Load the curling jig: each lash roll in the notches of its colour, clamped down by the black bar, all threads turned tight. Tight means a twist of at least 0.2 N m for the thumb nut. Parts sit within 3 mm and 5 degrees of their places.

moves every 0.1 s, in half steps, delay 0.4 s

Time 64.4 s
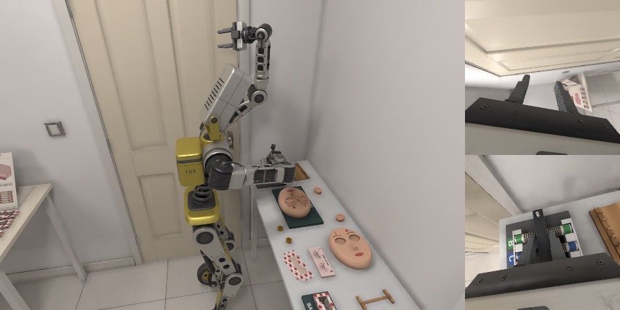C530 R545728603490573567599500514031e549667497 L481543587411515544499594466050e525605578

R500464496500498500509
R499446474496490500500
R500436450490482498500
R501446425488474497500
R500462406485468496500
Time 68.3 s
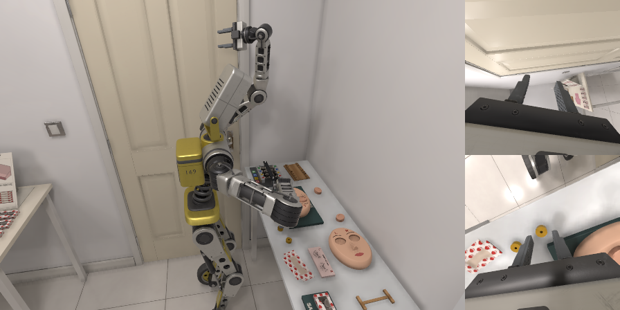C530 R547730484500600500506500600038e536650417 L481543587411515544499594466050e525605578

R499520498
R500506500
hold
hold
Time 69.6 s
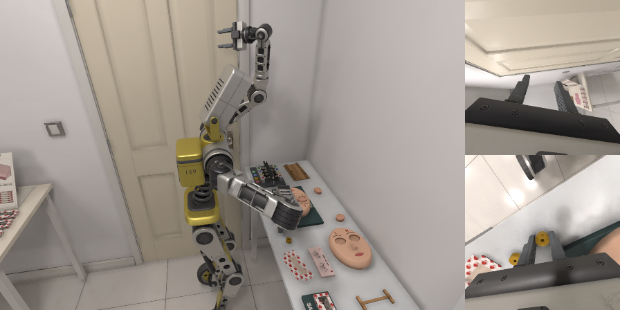C530 R547738483500600500515500599026e537654418 L481543587411515544499594466050e525605578

R505426520500494500500e505464506
R509416540500488500500e521454523
R513422564498480501500
R516438585498474501500
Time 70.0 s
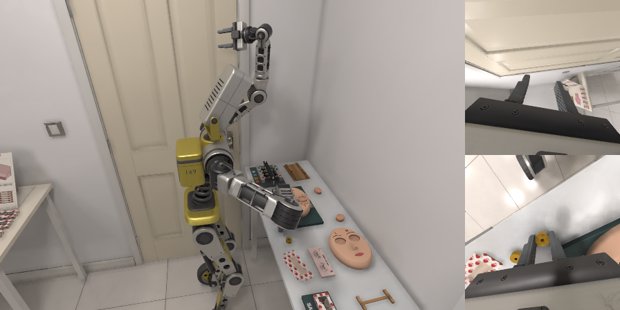C530 R547735483500600500515500599026e536653417 L481543587411515544499594466050e525605578

R515450598501470502500
R515460603503468501500
R512470606502466499500
R510480610500464500500e536488611
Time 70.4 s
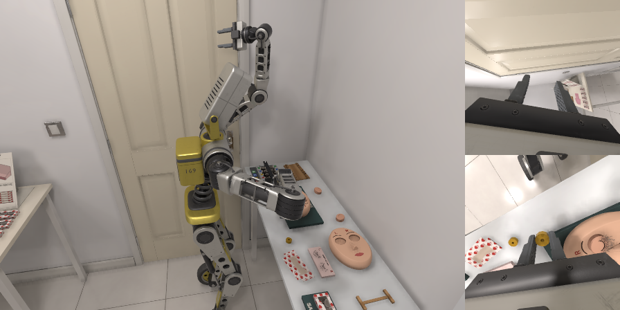C530 R549718494500600499504501600026e544643427 L481543587411515544499594467050e526605578

R508488610500464500500e527490610
R506492611502464499500
R501496611502464499500
R497502611502462499500
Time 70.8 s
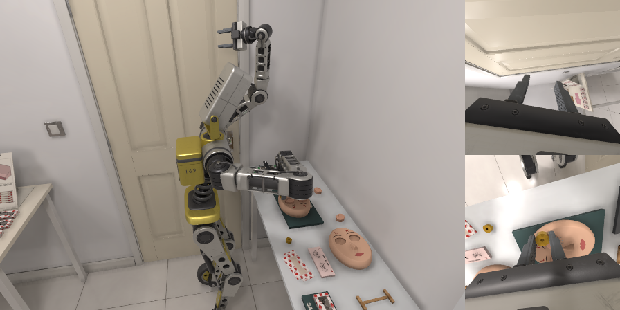C530 R552710513500600500483500599026e552641442 L481543587411515544499594466050e526605578

R495508612502462499500
R492516609502464499500
R490522601502466499500
R490528586500470500500
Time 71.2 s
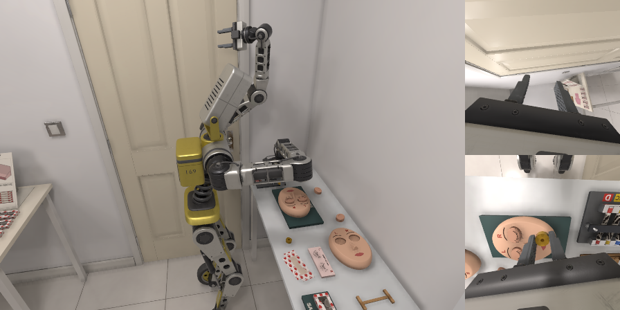C530 R553708540499600499454500589026e556641472 L481543587411515544499594466050e525605578

R491532568500476500500
R494532544502484499500
R498528525501492497500
R500520511501496497500
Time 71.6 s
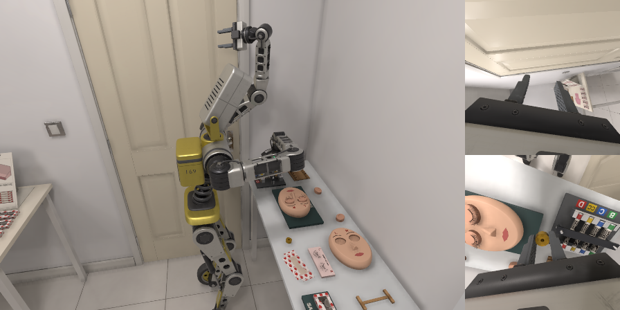C530 R551712562499600500433500574026e553646493 L481543587411515544499594466050e525605578

R499510503
hold
hold
hold
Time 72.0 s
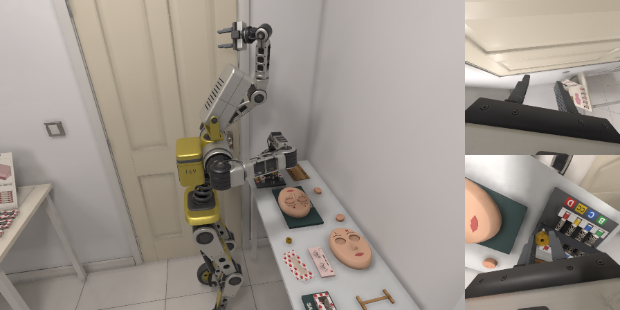C530 R550718570500600500426500567026e550650500 L481543587411515544499594466050e525605578

hold
R501514497
R500526496
R499530498
R500524500500508500500
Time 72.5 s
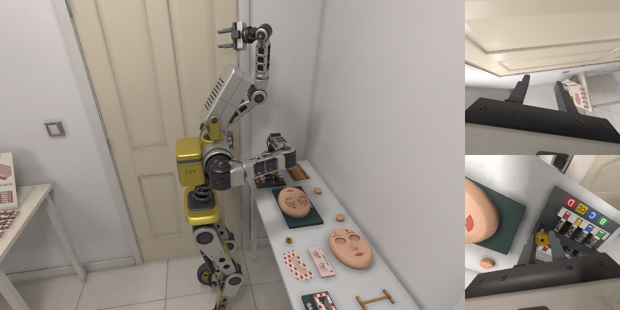C530 R549719571500600500425500566026e550650500 L481543587411515544499594466050e525605578

R500516500500544500500
R501514497498584501500
R501502497498606501500
R501500497500610500500
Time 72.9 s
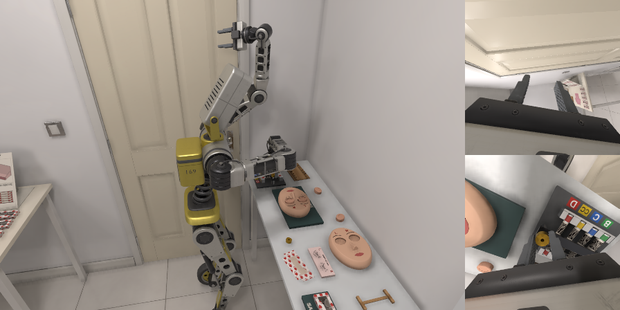C530 R549723570500600500426500567026e550653500 L481543587411515544499594466050e525605578

R501500497500612500500
R500500496500612500500
R500500496500610500500e501490502
R500500496500610500500
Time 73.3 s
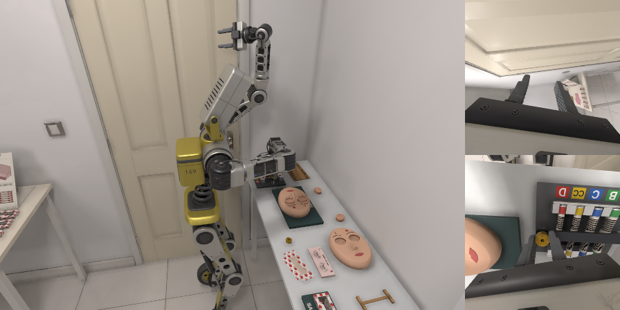C530 R549725571500600500477500597026e550653500 L481543587411515544499594466050e525605578

R500500496500610500500
R500500496498610501500
R500500496498610501500
R500500496498612501500
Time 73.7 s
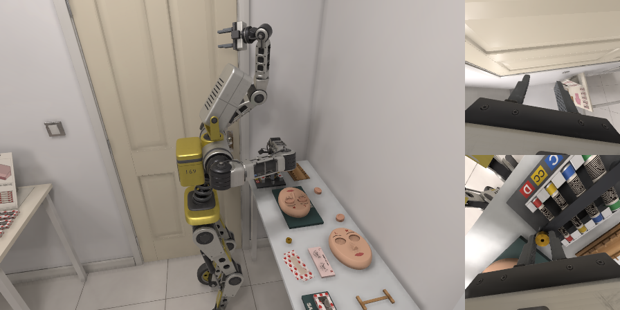C530 R549725571500600500554500584026e550652500 L481543588411515544499594466050e525605578

R500500496498612501500
R500500496498610501500
R500500496498610501500
R500500496498610501500
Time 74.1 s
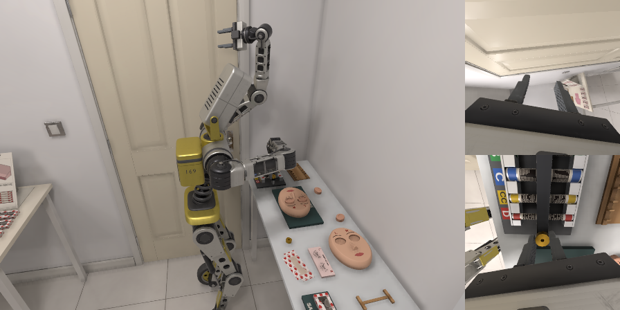C530 R549725571500600500596500529026e550652500 L481543588411515544499594466050e525605578

R498500496498610501500
R498500496498612501500
R498500496498612501500
R498500496498610501500
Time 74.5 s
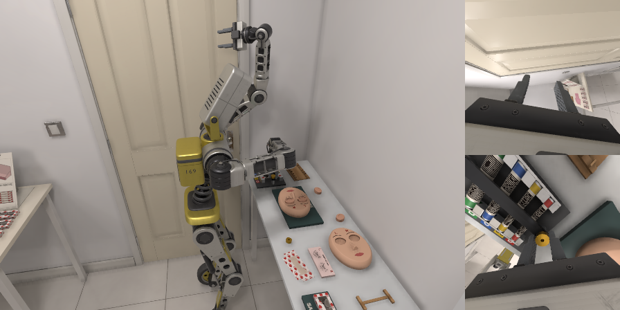C530 R549725571500600500587500451026e550651501 L481543588411515544499594466050e525605578

R499500498498610501500
R499500498498610501500
R499500498500610500500
R499500498500610500500
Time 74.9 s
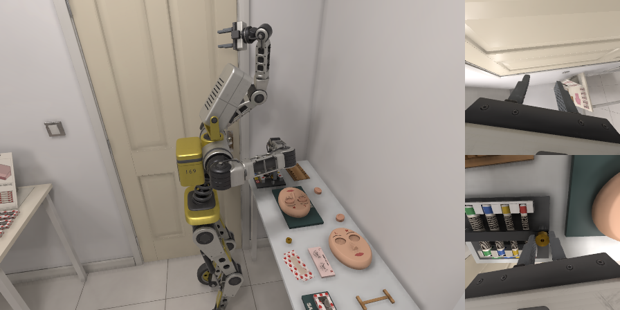C530 R549725571500600500525500403026e550650501 L481543588411515544499594466050e525605578

R501500497498610501500
R501500497500604500500
R501500497500566500500
R499500498498526501500
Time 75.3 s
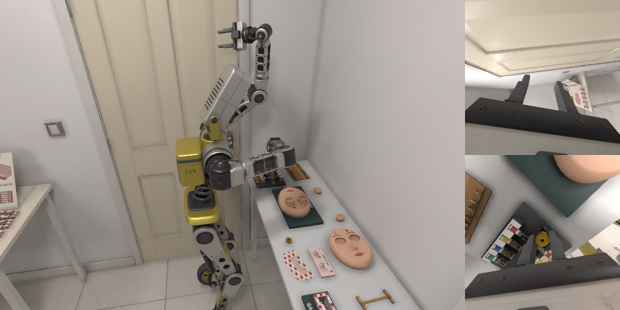C530 R549725571500600500448500415026e549649501 L481543587411515544499594466050e525605578

hold
hold
R499500498500498500510
R499500498500498500508
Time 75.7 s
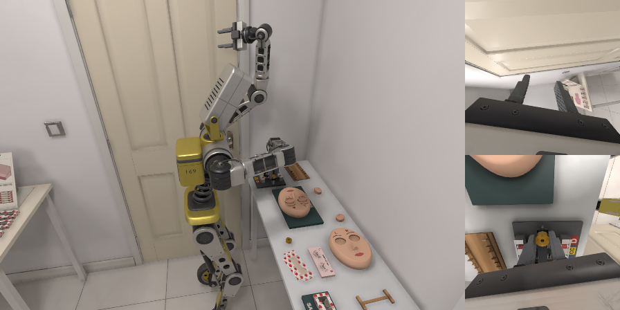C530 R549725571500600500405500468026e549648502 L481543587411515544499594466050e525605578

hold
hold
R500500500500494500500
R500500500500456500500
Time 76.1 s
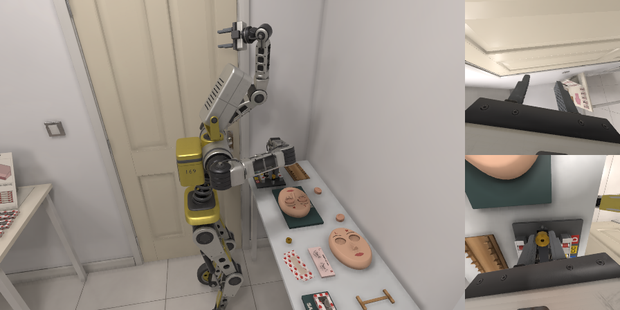C530 R549725571500600500405500469036e549648502 L481543587411515544499594466050e525605578

R501500497500416500500
R501500497498398501500
R500500500498394501500
R501500502501392502500
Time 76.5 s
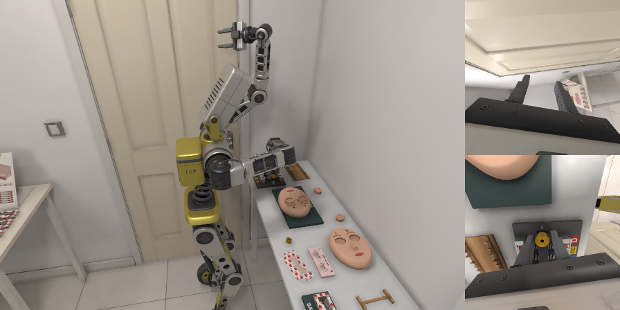C530 R549725570500600500406500467034e549648502 L481543587411515544499594466050e525605578

R500500500501392502500
R500500500500394500500
R500500500502394499500
R500500500500392500500
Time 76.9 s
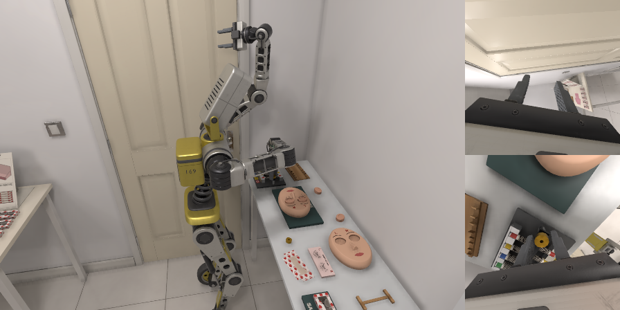C530 R549725570500600499447499415034e549650501 L481543587411515544499594466050e525605578

R500500500500392500500
R498500501500392500500
R500500500500394500500
R500500500500394500500
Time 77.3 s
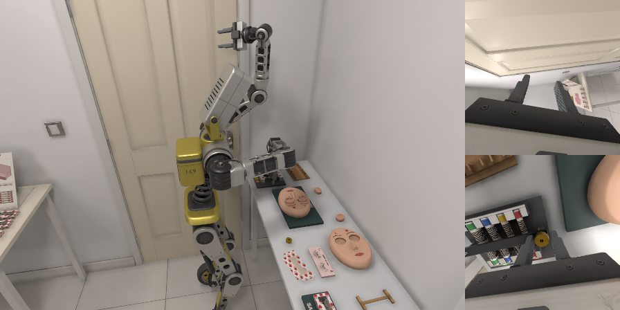C530 R549725570500600500523500403034e550651501 L481543587411515544499594466050e525605578

R500498500501392502500
R500498500501392502500
R500500500500394500500
R500502500500394500500
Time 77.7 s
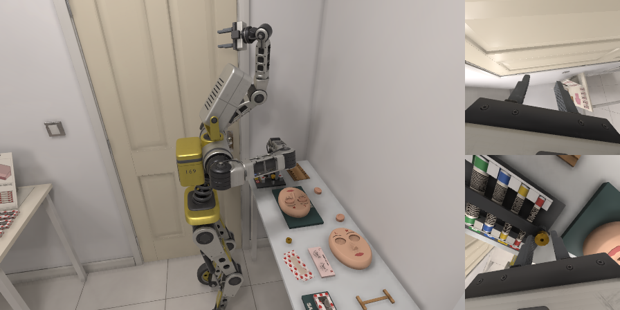C530 R549725570500600500590500456034e550652501 L481543587411515544499594466050e525605578

R500500500500392500500
R500500500500392500500
R500500500500392500500
R500500500500392500500
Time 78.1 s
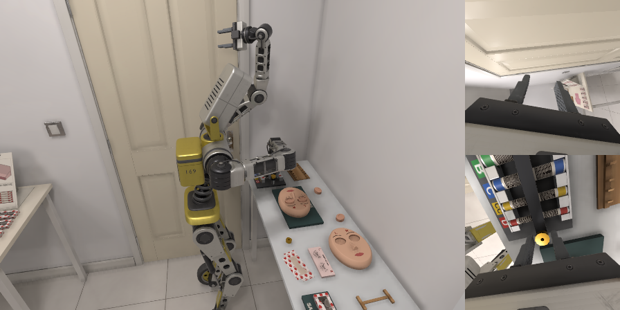C530 R549725570500600500595500532034e550653500 L481543587411515544499594466050e525605578

R500500500500394500500
R500500500501394502500
R500500500501392502500
R500500500500392500500
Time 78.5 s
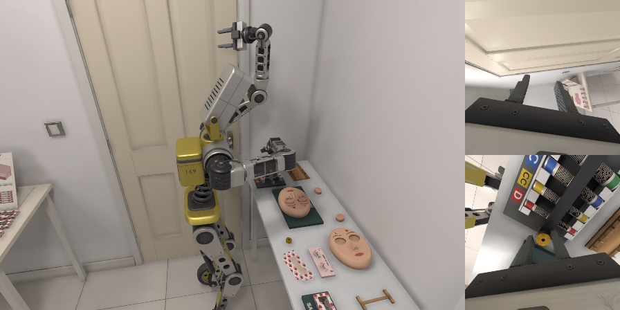C530 R549725570500600500543500590034e550653500 L481543587411515544499594466050e525605578

R500498500500400500500
R500498500500436500500
hold
hold
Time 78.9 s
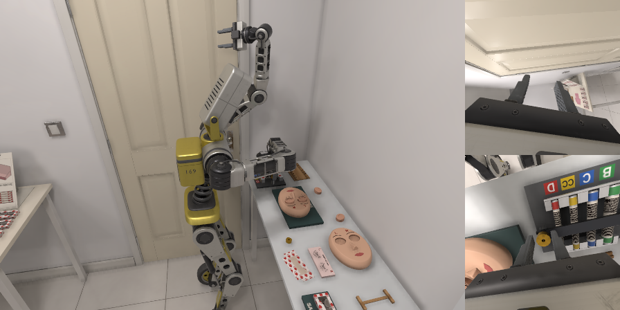C530 R549725570500600500467500594034e550654500 L481543587411515544499594466050e525605578

R500500500500500500492
hold
R502500499500500500492
hold
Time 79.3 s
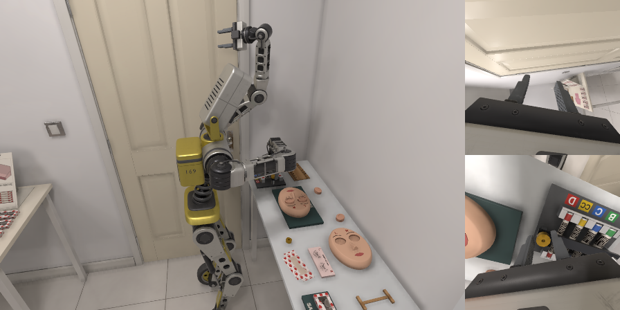C530 R549725570500600500434500575034e550654500 L481543587411515544499594466050e525605578

R502500499500508500500
R502500499499544498500
R502500499499584498492
R502500499500604500500
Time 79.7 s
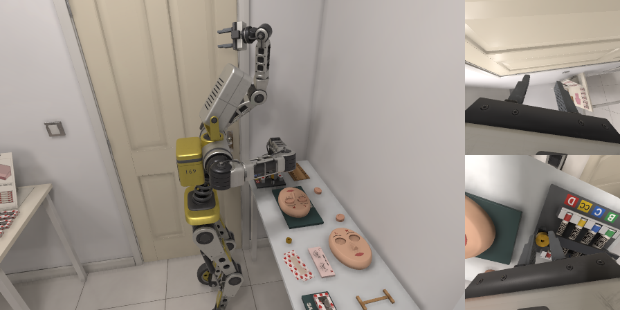C530 R549725570500600500434500575024e550654500 L481543587411515544499594466050e525605578

R504500498500608500500e500492504
R503500497500608500500
R503500497498608501500
R503500497498608501500
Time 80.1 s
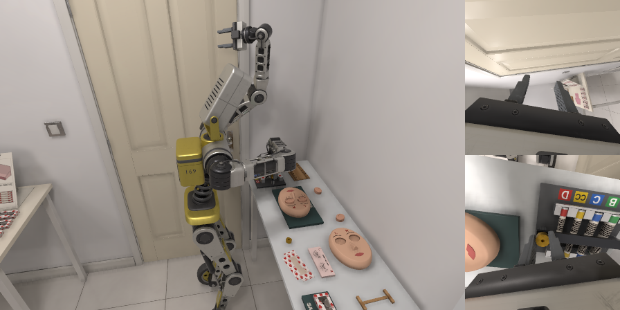C530 R549725570500600500469500595024e550654500 L481543587411515544499594466050e525605578

R503500497499608498500
R502500495497608499500
R502500495498608501500
R502500495498608501500
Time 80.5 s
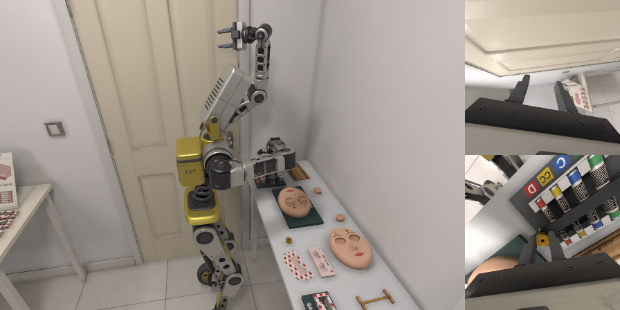C530 R549725571500600500536500593024e550652500 L481543588411515544499594466050e525605578

R502500495498608501500
R499500494498608501500
R499500494498608501500
R499500494498608501500
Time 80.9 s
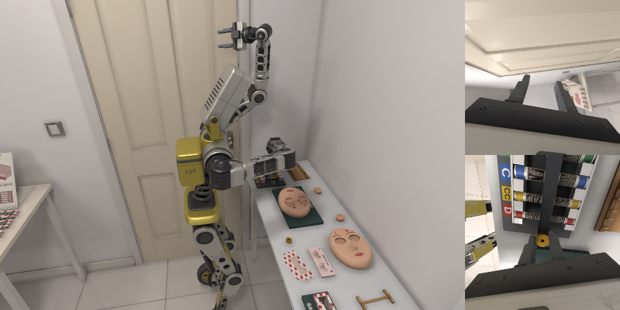C530 R549725571500600501595500531024e550652501 L481543588411515544499594466050e525605578

R499500494498608501500
R498500495498608501500
R498500495498608501500
R498500495498606501500
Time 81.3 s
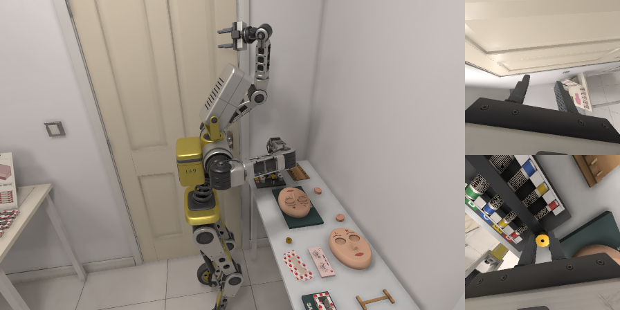C530 R549725571500600501589500455024e550651501 L481543588411515544499594466050e525605578

R498500495498606501500
R498500496499608503500e501490502
R497500497499608503500
R497500497500608500500
